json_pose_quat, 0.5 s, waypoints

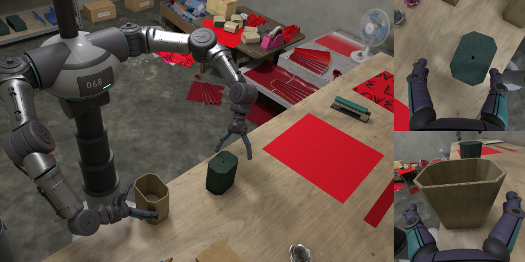R 426 -59 67, 4 97 -24, 100 -5 0, 83, tips 0 -64 87, 8 63 88, -8 63 88. L 489 210 128, 36 -45 -82, -88 -46 -13, 83, tips 0 50 96, 8 -49 97, -8 -49 97. Camera 900 -356 827, -52 52 -67, 66 75 7
{"right": {"position": [0.426, -0.059, 0.067], "rotation": [0.425, -0.571, -0.545, -0.444], "gripper": 0.083, "thumb": [0.000, -0.064, 0.087], "index": [0.008, 0.063, 0.088], "middle": [-0.008, 0.063, 0.088]}, "left": {"position": [0.489, 0.210, 0.128], "rotation": [0.098, 0.804, -0.513, 0.284], "gripper": 0.083, "thumb": [0.000, 0.050, 0.096], "index": [0.008, -0.049, 0.097], "middle": [-0.008, -0.049, 0.097]}}

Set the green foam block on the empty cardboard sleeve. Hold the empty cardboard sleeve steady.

{"right": {"position": [0.427, -0.051, 0.066], "thumb": [0.000, -0.063, 0.087]}, "left": {"position": [0.489, 0.205, 0.111], "rotation": [0.122, 0.724, -0.626, 0.265], "thumb": [0.000, 0.049, 0.096], "index": [0.008, -0.049, 0.096], "middle": [-0.008, -0.049, 0.096]}}
